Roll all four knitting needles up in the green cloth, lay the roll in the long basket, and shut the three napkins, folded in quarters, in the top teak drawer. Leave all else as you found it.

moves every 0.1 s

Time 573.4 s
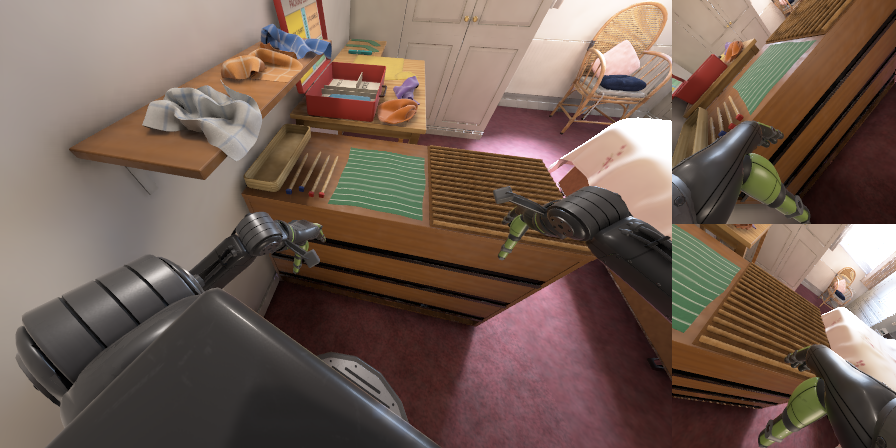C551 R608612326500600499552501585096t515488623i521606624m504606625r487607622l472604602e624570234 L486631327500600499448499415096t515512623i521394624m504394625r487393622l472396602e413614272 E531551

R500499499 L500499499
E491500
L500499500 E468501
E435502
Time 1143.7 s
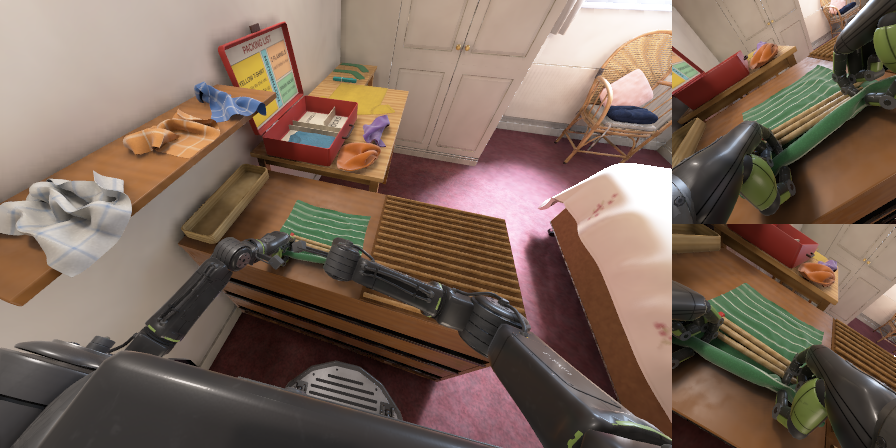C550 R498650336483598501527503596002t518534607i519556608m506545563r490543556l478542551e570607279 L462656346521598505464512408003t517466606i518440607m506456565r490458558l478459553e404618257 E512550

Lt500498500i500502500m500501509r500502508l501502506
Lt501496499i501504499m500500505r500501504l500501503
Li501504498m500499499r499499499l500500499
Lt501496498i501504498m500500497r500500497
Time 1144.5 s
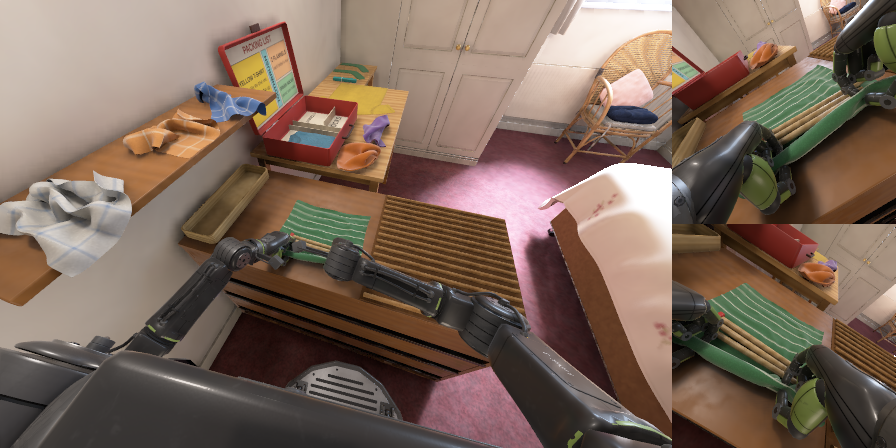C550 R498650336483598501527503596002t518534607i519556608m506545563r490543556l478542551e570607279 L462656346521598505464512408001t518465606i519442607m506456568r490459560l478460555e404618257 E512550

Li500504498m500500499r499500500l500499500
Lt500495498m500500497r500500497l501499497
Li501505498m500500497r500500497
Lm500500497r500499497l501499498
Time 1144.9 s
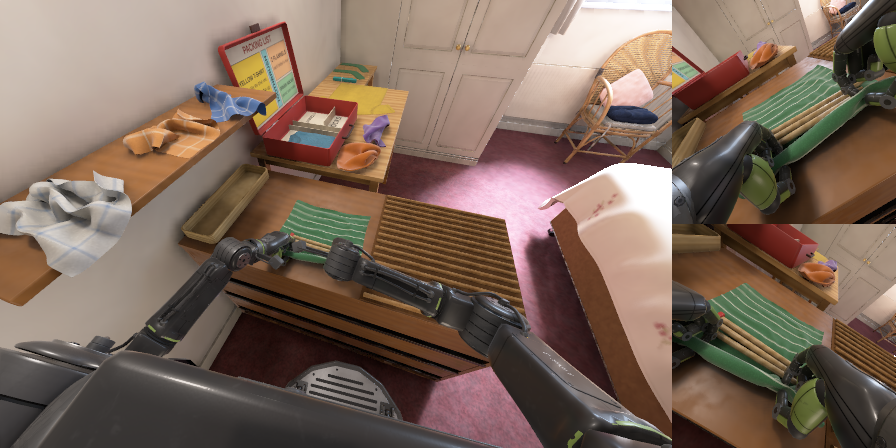C550 R498650336483598501527503596002t518534607i519556608m506545563r490543556l478542551e570607279 L462656346521598505464512408001t518465606i518442607m507456567r490459560l479460555e404618257 E512550

Ll500499498
Lm500500497r500499497l500500498
L501497500t501495498m500499498l500500498
R500499499 L501496500499500501500r500499498l500499498
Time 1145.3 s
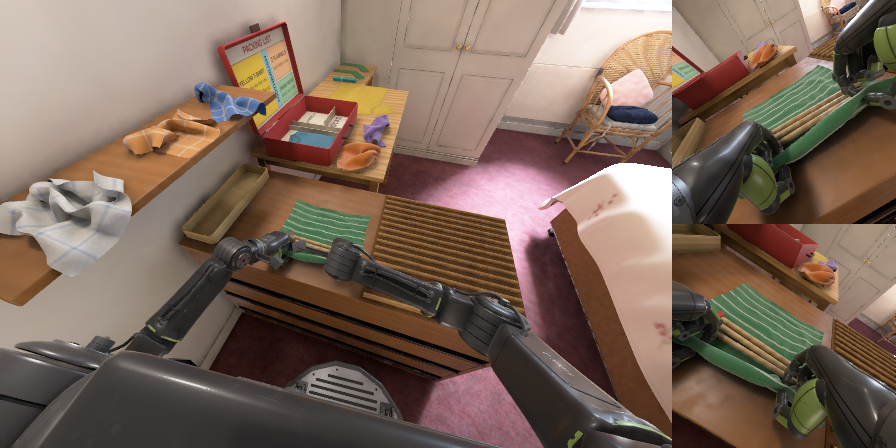C550 R498650336483598501527503596002t518534607i519556608m506545563r490543556l478542551e570607279 L462656346521598505464512408000t517465606i519443607m507456564r490458557l479459552e404618257 E512550

R499499499 L502494500498500501500t500499500i500501500m500501511r500502509l500502507
L502493501497500501500t500497499i500503499m500501509r500501507l501502506
R498498499 L502492501497500501500t501496498i501505498m500500502r500500502l501500502
R498498499 L501491501497500502500m500500497r500500497l501499498
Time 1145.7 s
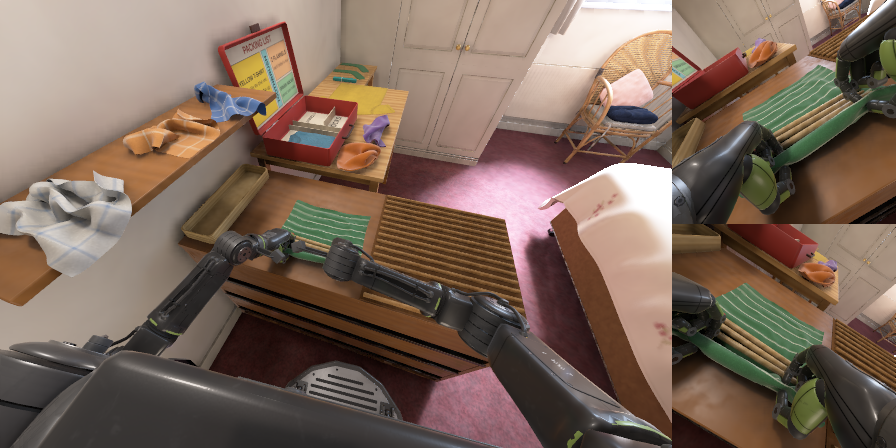C550 R497650336483598501527503596002t518534607i519556608m506545563r490543556l478542551e569607279 L463654346519598501464508407001t517465607i518442609m507456569r490459563l479460557e405617260 E512550

R498498499 L502491501497500501500t501494497m500500497r500500497
L502492502497500501500m500500497r500500497l500500498
R499499499 L502494502497500501500m500500497l500500498
R499499499 L502494503497500501500m500499498r500499497l500500498
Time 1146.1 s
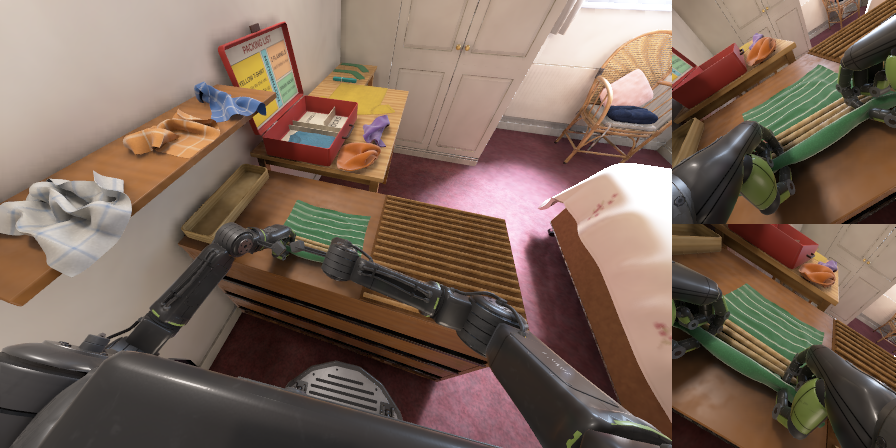C550 R497650336483598501527503596002t518534607i519556608m506545563r490543556l478542551e569607279 L463651347517598496464503407001t517466607i519444608m507456564r490459559l479460554e405616264 E512550

R499499500 L502495504496500501500m500499498l500499498
R501499501 L502496505497500502500
R503499504499500501500 L503497507497500501500r499499499l500499499
R504499507498500501500 L504498509497499501500l500499499
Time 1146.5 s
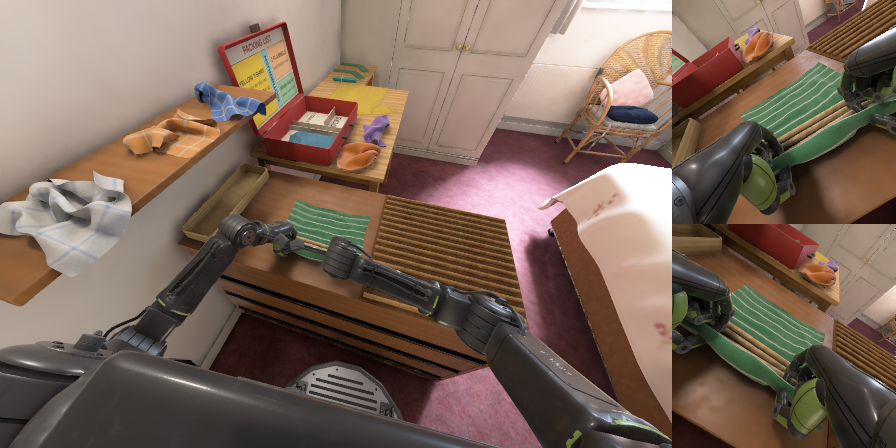C550 R497650337482598501527504596002t519534607i519557608m506545563r490543556l478542551e569606279 L464650349515598491463497407001t517466607i519444608m507455563r490458557l479459552e407616269 E512550

R504499509498500500500 L504498510497499501500r499499499
R504499510497500501500 L504497511497500501500r500499499
R505499511497500501500e501493506 L504497510497500501500
R505499510498500501500 L504497510497499501500
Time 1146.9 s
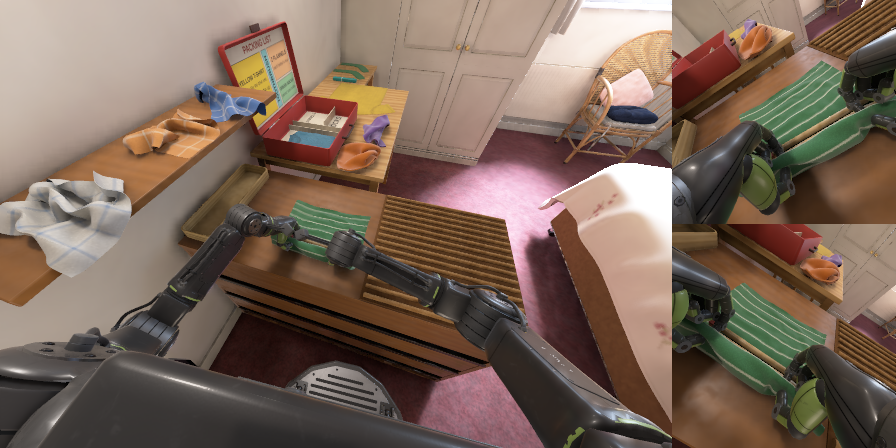C550 R498650342481598496527509596002t519534607i519557608m506545563r490543556l478542551e568604281 L465650354513598487463492407001t517466607i519444608m507455563r490457556l478458551e410615275 E512550

R504500508498500501500 L503498509496499501500
R504500508497500501500 L503498508496500500500
R504500508496500501500 L503499508496500500500
R504500508496500501500 L503500509496499501500
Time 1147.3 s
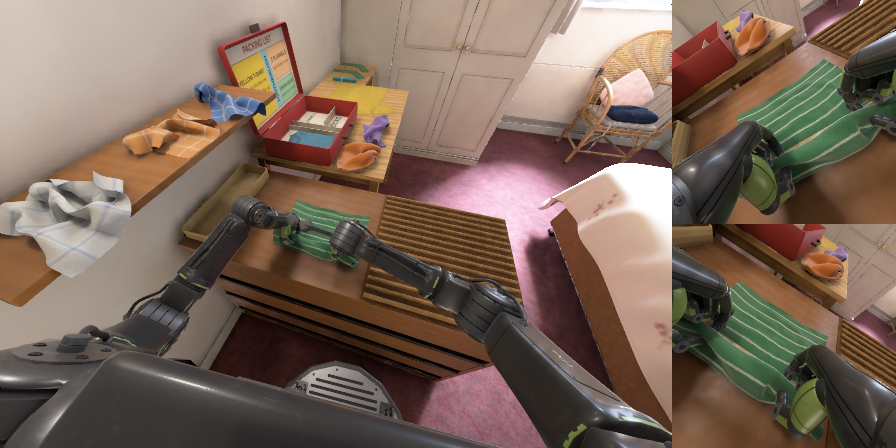C550 R499650345480598492526514595002t519534607i519557608m506545563r490543556l478542551e568602283 L466650358511598481463486408001t517466607i519444608m507455563r490457556l478458551e413614281 E512550

R503501507497500501500 L503500508497499501500
R503501506497500501500 L503499507497499501500
R503500505497500501500 L503499506497500501500
R503500504498500501500 L502499504497500501500
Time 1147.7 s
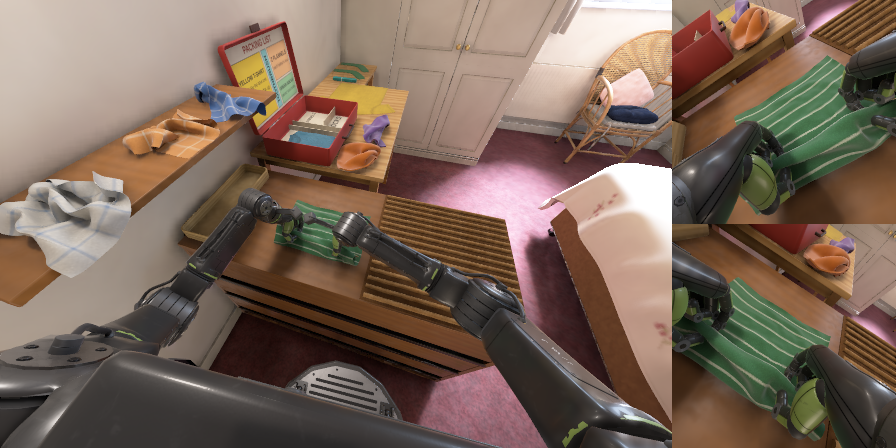C550 R500651348478597487526519595002t519534607i519557608m506545563r490543556l478542551e566601284 L467651361509597477464481408002t517466608i519444608m507455563r490457556l478458551e417613286 E512550

R502500503 L502499503
R501500501499500500500
hold
hold
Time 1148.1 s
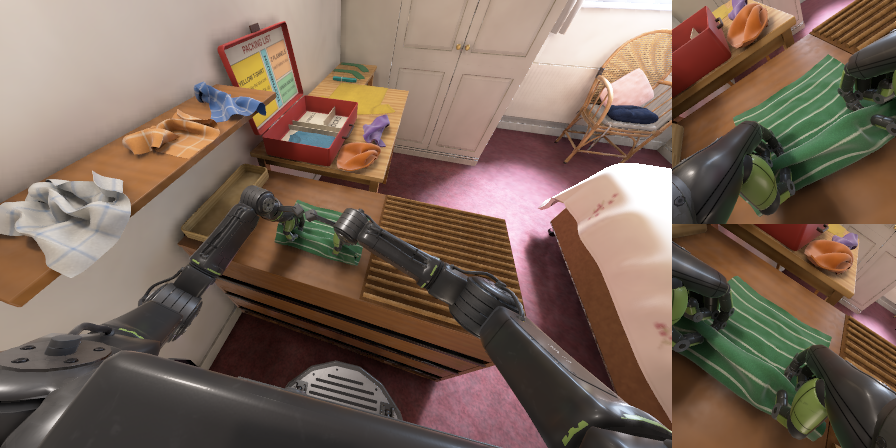C550 R501651349478596485526521594002t519534607i519557608m506545563r490543556l478542551e566600285 L468651362508596475464479409002t517466607i519444608m507455563r490457556l478458551e418612287 E512550

hold
hold
hold
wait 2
R502500502 L501500501499499500500
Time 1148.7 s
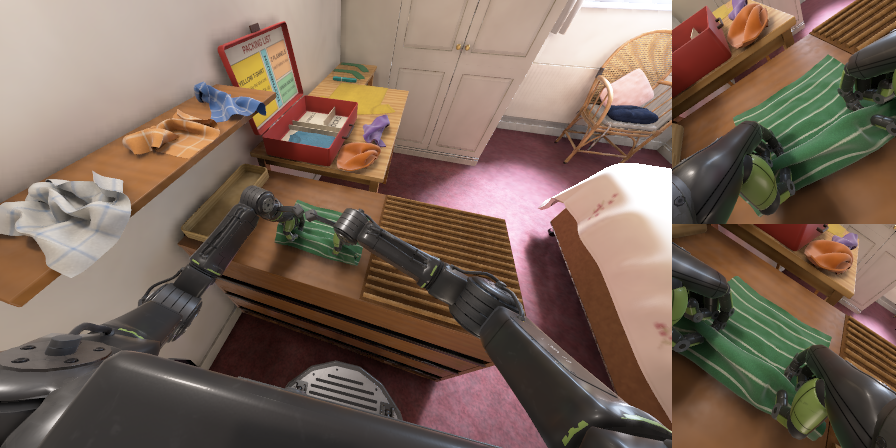C550 R501651349478596485526521594002t519534607i519557608m506545563r490543556l478542551e566600285 L468651362508596475464479409001t517466607i519444608m507455563r490457556l478458551e418613287 E512550

R503501505499500501500 L502501504498499500500
R503502506498500501500 L502501505498500500500
R503502506498500500500 L502501505498500501500
R502502504498500500500 L502501504498499501500
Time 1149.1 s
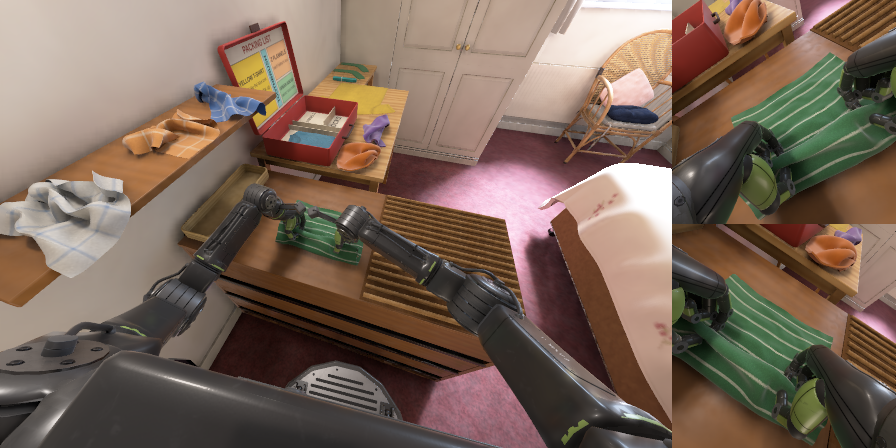C550 R502652352477596482526524594002t519534607i519557608m506545563r490543556l478542551e564599286 L468652364507596472465476410001t517466607i519444608m507455563r490457556l478458551e420612290 E512550

R502502502 L502502502
R502502501499500501500 L501502501499500500500
R501502501 L501501501
hold
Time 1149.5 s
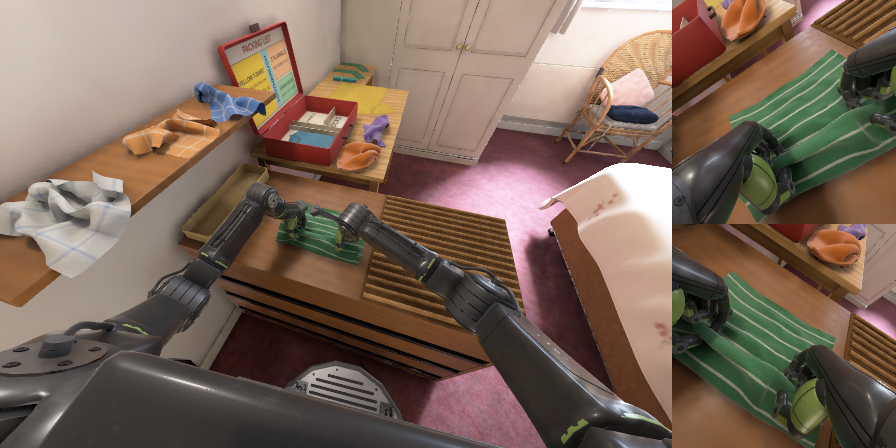C550 R502654353476595480526526593002t519534607i519557608m506545563r490543556l478542551e564599286 L469654365507595470465474410001t517466607i519444608m507455563r490457556l478458551e421611291 E512550

hold
hold
hold
Rt499504498i500496498m500500502r500500501l500499501 Lt500495497i500502498m500500502r500501502l501501501
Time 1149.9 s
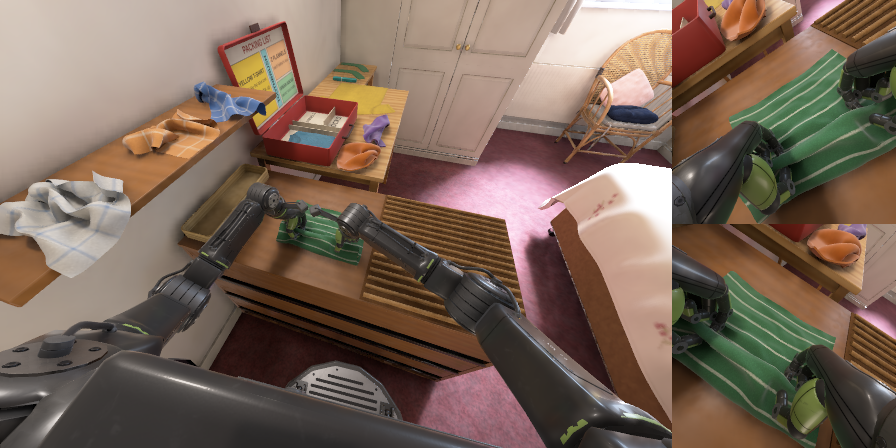C550 R502654353476595480526526593002t519534607i519557608m506545563r490543556l478542551e563599286 L469654365507595470465474410001t517466607i519444608m507455563r490457556l478458551e421611291 E512550

R501499499501500500500t499502499i499500499m500499507r500500504l501499503 Lt501498498i500499499m500502507r500501504l500501503
Rt499497501i499506500m500500508r500499506l501498507 L500499499501500499500t500503499i499494500m500501507r500502508l501503506
R501498499502500499500i499506499m500499508r500499504 Li499494500m500500506l500502507
Rt500496500i499506500m500500505r500499502 L500498499502500500500t500505500i499493500m499499508r500500504
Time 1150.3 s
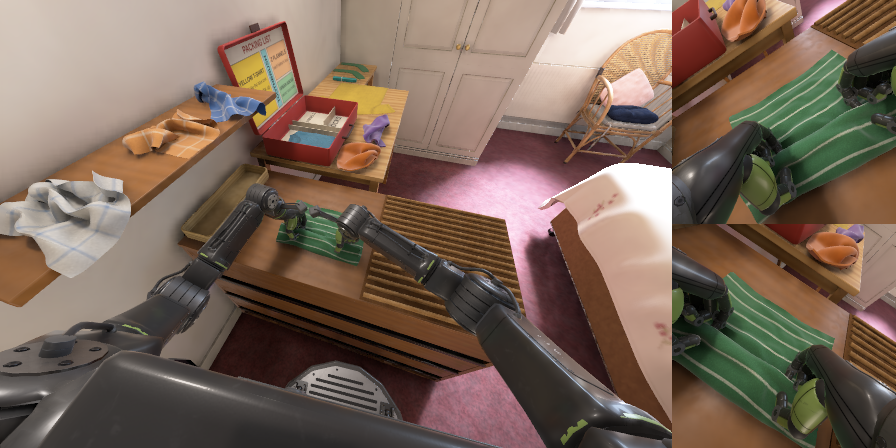C550 R502653353477596482526524594007t518531607i518562608m506544572r490542562l479539557e564599286 L469654365507596471464476410007t517469606i518438608m507456570r490459564l479461558e421612291 E512550

Rt500496500i500504500r500500502l500500502 L501497499502500500500m499500503r500500502
R500499499502500500500t499495499i499505500r500500502l500500502 L501498499502500499500t500505500i500495500m500500502r500500502
R500498499r500500502 Li500497500
R501498498502500499500t500497500i500503500 L500498499502500499500t500503500i500497500m500500501
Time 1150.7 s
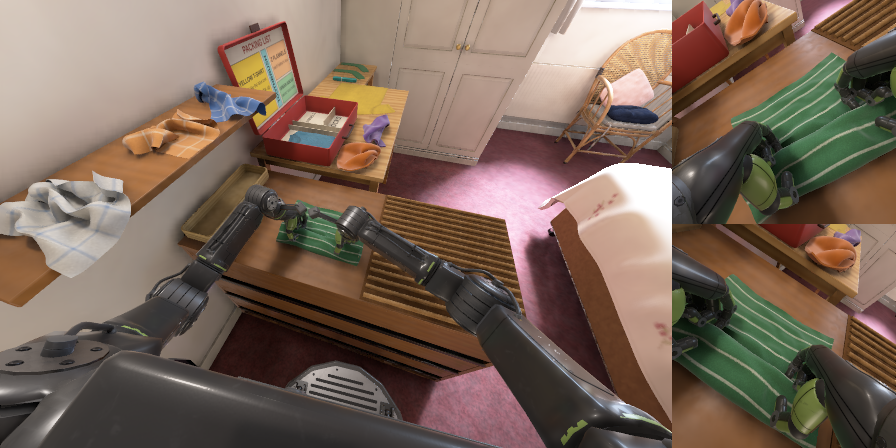C550 R502653353477596484526522594014t517526606i517568608m507544574r490541564l479539559e564600286 L469654365508596474464478409015t517474606i518432608m506456574r490459566l479461559e420612290 E512550

R501496499504500499500t500498500i500502500r500499501 L500495498503500499500
R500493498505500499500t500498500i500502500r500499501 L500493498505500499500t499502500
R500489498506500499500 L500489498507500498500i499499500
R500486497508499498500t500498500i500501500e507498501 L500486498507500497500i499499500
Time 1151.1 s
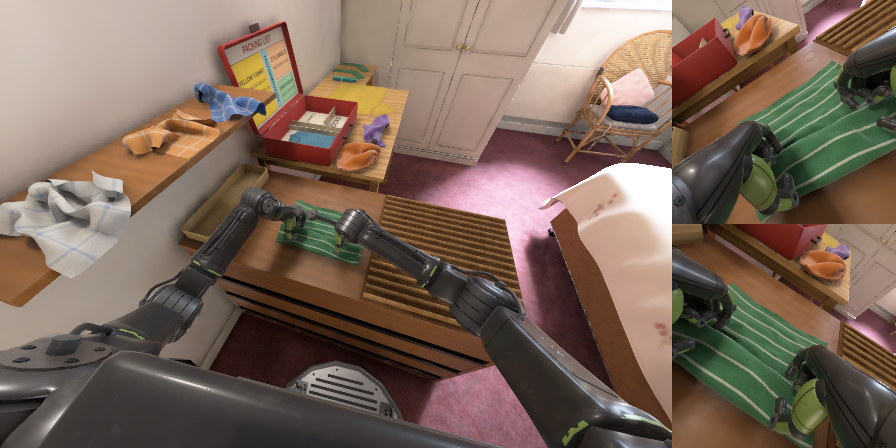C550 R502651353479597491526515595018t517524606i517570608m506544574r490541565l479539560e566600285 L469651365510598481464486408018t517476606i517430608m506456574r490459566l479461559e418613287 E512550

R500485497508500498500t500499500r500500501 L500485498508500497500
R500485498508500498500t500499500i500501500 L500484498508500497500t500501500i500499500
R500487499507500498500 L501487498507500497500
R500489498505500498500 L501490498505500498500
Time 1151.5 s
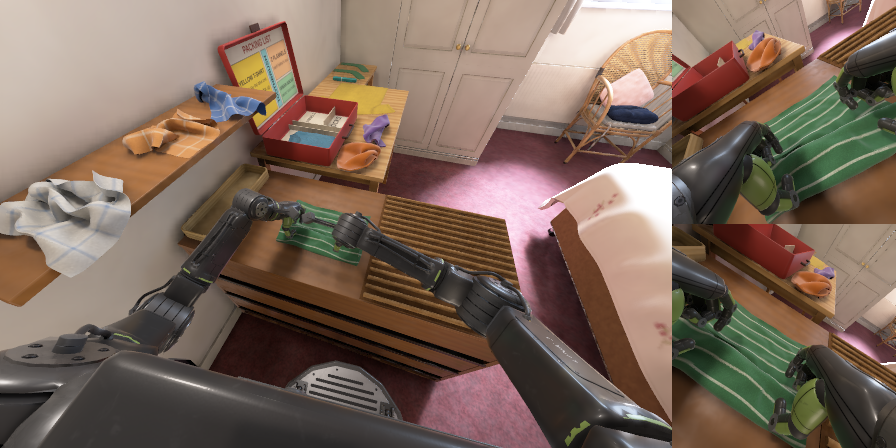C550 R502644353483598503527502596020t517523606i517571608m506544574r490540566l479539560e568600285 L469645365516599493463499407020t517477606i517429608m506456574r490459566l479461559e415614283 E512550

R501494498503500499500 L501494499
L500497499
R501499500
hold
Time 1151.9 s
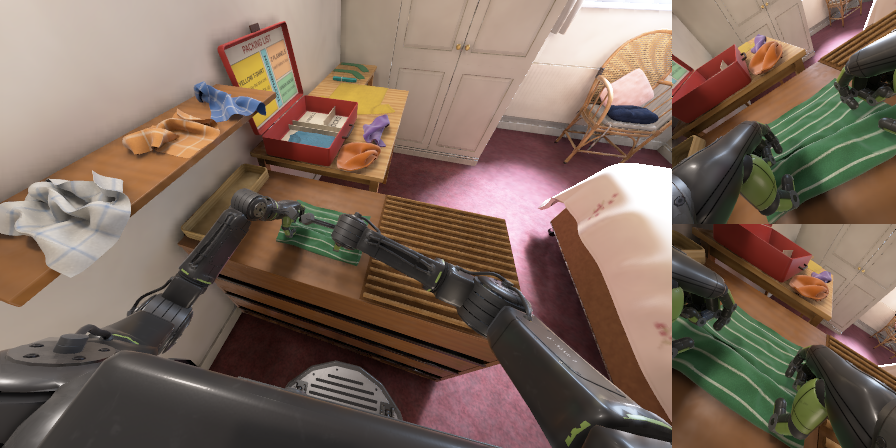C550 R502644353483599505526500596020t517523606i517571608m506544574r490540566l479539560e569600285 L469644365516599494463500407020t517477606i517429608m506456574r490459566l479461559e414614283 E512550

hold
hold
R499495496503500499500 L500495496504500498500
R498491492507500498500 L499491494507500497500
R498488490510500498500 L498487492509500497500
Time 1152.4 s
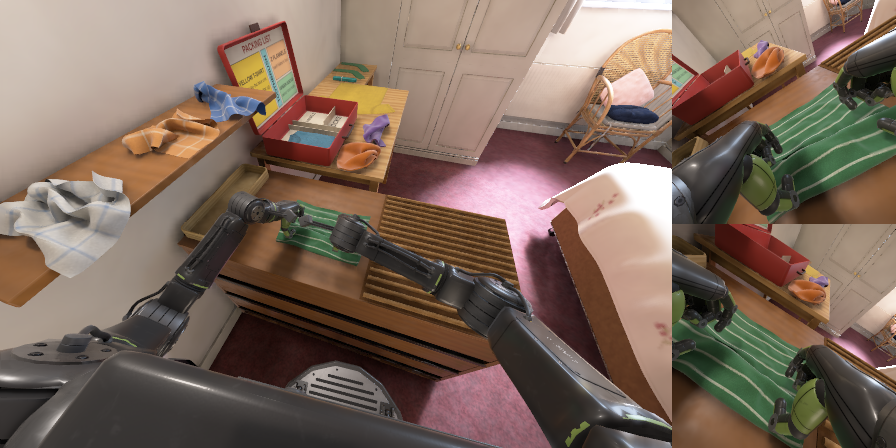C550 R501642352485598510526495596020t517523606i517571608m506544574r490540566l479539560e569600284 L468642364518598499464505407020t517477606i517429608m506456574r490459566l479461559e412615279 E512550

R498487490511500498500 L498486491510500496500
R498489491509500497500 L499489492509500496500
R498492492507500498500 L499491494507500497500
R499495496504500499500 L499494497504500499500
